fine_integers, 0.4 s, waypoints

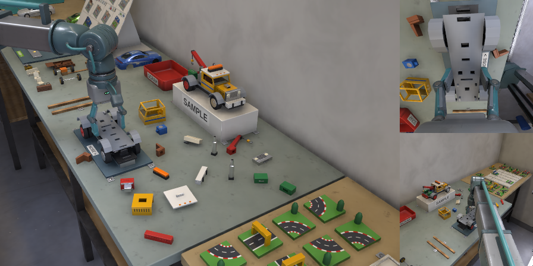R 594 -495 63, 0 1 -100, -100 -10 0, 57. Base. Camera 386 -1425 620, 39 76 -53, 89 -45 1
59374,-49537,6348,-23220,21063,155,5739,0,0,0

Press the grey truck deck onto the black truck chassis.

59367,-49543,5798,-23225,21072,140,4770,2,-20,0
